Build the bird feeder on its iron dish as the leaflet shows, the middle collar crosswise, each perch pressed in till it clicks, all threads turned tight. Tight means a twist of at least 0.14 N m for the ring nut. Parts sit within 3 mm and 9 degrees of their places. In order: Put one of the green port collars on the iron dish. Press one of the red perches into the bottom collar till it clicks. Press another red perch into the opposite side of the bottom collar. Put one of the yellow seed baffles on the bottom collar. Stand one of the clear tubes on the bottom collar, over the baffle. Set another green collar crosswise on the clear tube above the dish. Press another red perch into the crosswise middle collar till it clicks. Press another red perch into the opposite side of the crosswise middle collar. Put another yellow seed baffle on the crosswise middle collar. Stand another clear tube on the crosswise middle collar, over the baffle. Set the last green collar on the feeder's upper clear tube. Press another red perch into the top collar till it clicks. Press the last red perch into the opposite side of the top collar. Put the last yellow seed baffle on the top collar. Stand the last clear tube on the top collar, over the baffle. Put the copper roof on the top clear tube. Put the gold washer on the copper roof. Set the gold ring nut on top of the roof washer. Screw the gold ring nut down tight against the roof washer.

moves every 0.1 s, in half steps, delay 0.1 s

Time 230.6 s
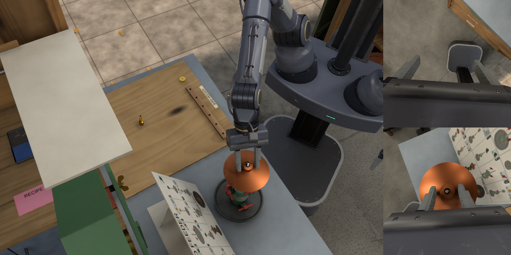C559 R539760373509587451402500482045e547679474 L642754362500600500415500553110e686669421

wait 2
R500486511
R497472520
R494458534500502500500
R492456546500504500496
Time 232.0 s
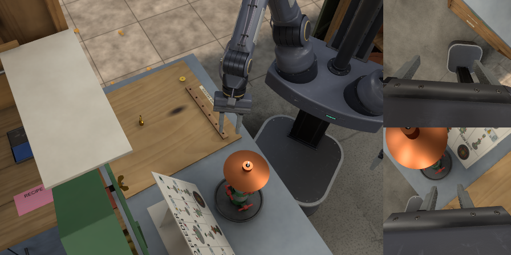C559 R526762408494592460401500514041e553671495 L642754362500600500415500553110e686669421

R462544602512532498500
R461544605513534495500
R461544605513534495500
R462546604511532496500
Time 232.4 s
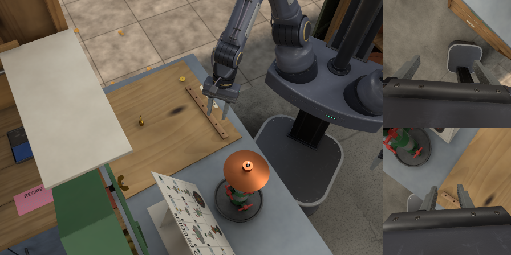C559 R518772430489595470407501538041e555670502 L642754362500600500415500553110e686669421

R462546604511534496500
R462544604511534494500
R462544604511534494500
R464544603510532492500
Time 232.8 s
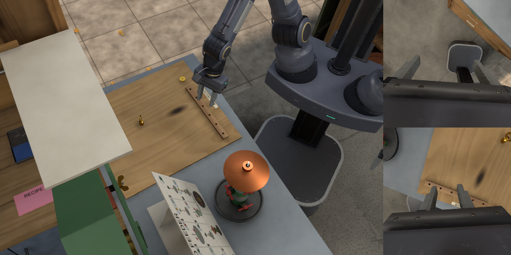C559 R510782451487597481419501559041e554670505 L642754362500600500415500553110e686669421

R464544601510532492500
R462544604510534492500
R464544603510534492500
R466544603507534491500
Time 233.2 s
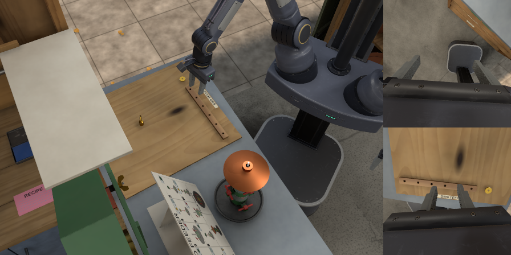C559 R502791472489599490436500577041e550672505 L642754362500600500415500553110e686669421

R466544603507534491500
R464544603507534491500
R467542598505532490500
R470540590505530490500
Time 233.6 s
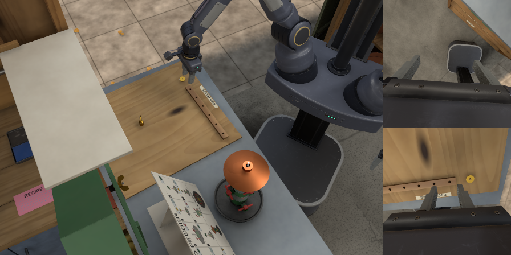C559 R494801494495600497456500590041e542676504 L642754362500600500415500553110e686669421

R476540573503524492500
R484540553502518495500
R491536531
R498526511
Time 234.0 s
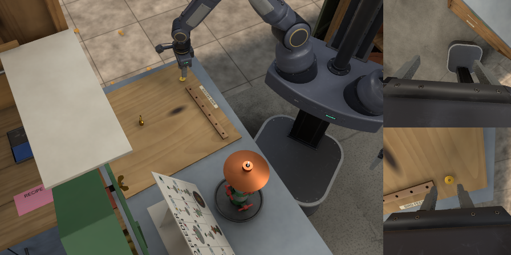C559 R489810507500600499472501596041e532684505 L641754362500600500415500553110e686669421

R501514504
hold
R503498501500502500500
hold
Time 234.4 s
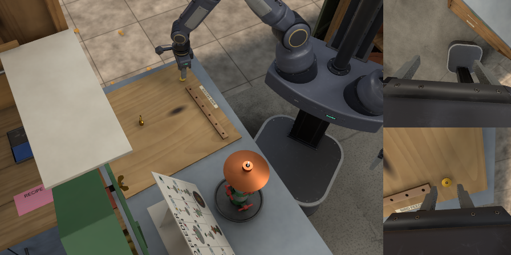C559 R489812508500600500471501596041e529687505 L641754362500600500415500553110e686669421

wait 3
R502498499
R501498497
hold
hold
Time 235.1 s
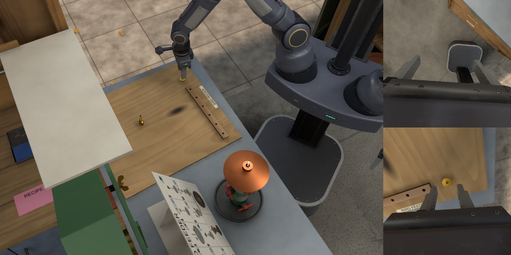C559 R489812508500600500472501596041e529686505 L641754362500600500415500553110e686669421

hold
R503508503
R503520503
R503534503
R503540501
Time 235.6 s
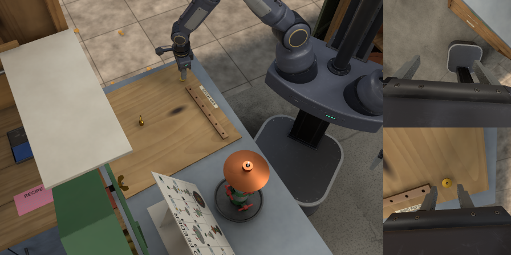C559 R489814508500600500472501596041e528688505 L642754362500600500415500553110e686669421

R503534501
R503522501501500502460
R503510501
R503504501500500500500
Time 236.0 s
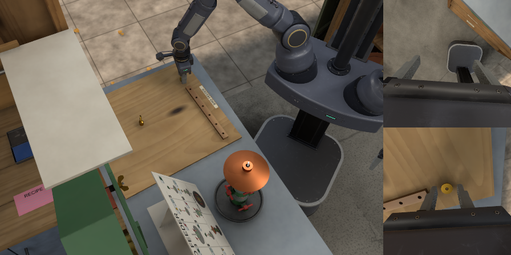C559 R489821508500600500472500596041e524692504 L641754362500600500415500553110e686669421

hold
hold
hold
hold
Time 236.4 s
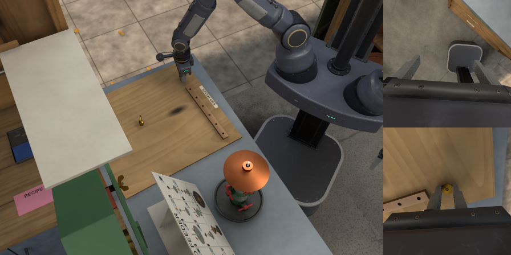C559 R489822508500600500472500596022e523693504 L641754362500600500415500553110e686669421

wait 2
R503486501
R502470499
R504452494500498500500
R508440486500494500500
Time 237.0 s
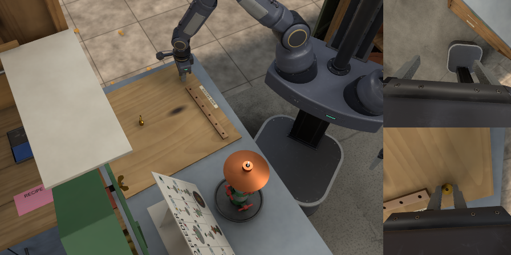C559 R489819508500600500472500596022e525691504 L641754362500600500415500553110e686669421

R516436464500486500500
R523436442500478500500
R531440424500470500500
R534440414500466500500
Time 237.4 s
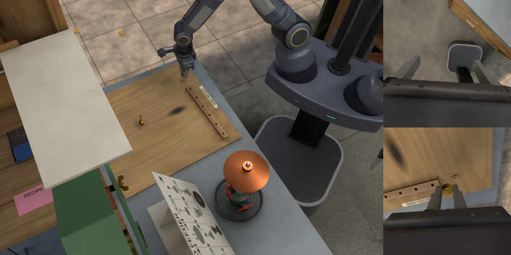C559 R492807501500600500463500593022e534682503 L642754362500600500415500553110e686669421

R535444412500466500500
R534444410499466498500
R536442409500464500500
R534444410500466500500
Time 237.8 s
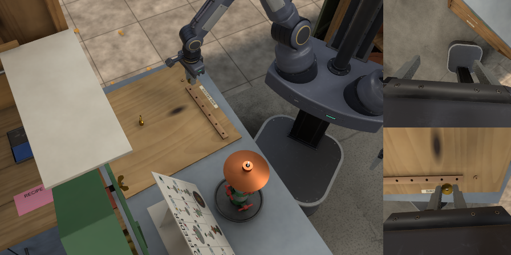C559 R499795482500600500442500581022e544675501 L642754362500600500415500553110e686669421

R536444409500466500500
R536442409499464498500
R535444412499466498500
R534444410500466500500
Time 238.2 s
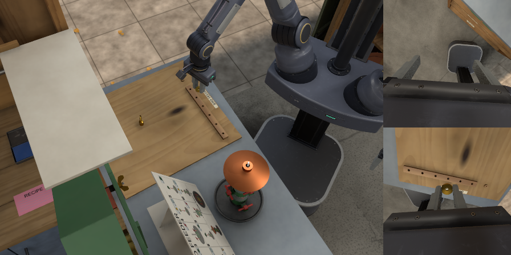C559 R506783464500600500423500564022e550672501 L642754362500600500415500553110e686669421

R534444410500466500500
R535444412500466500500
R536442409500464500500
R535444412500464500500
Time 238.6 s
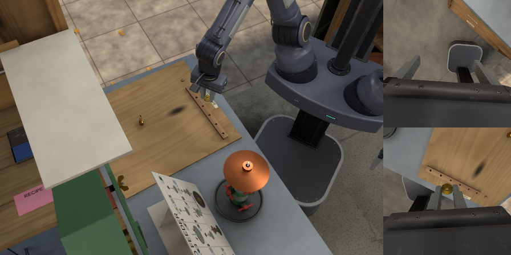C559 R513771445500600501410500543022e552671498 L642754362500600500415500553110e686669421

R534444410497464499500
R533444413497466499500
R533444413500466500500
R533444413500466500500
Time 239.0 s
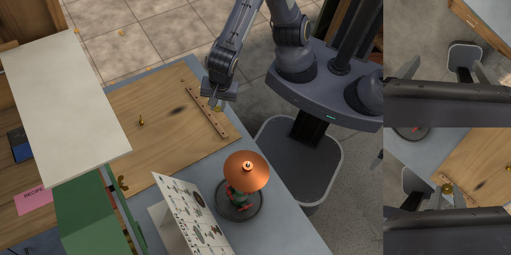C559 R520760425500600500402500518022e552672491 L642754362500600500415500553110e686669421

R536444409500466500500
R535446407498466501500
R535454407498470501500
R537466405500478500500
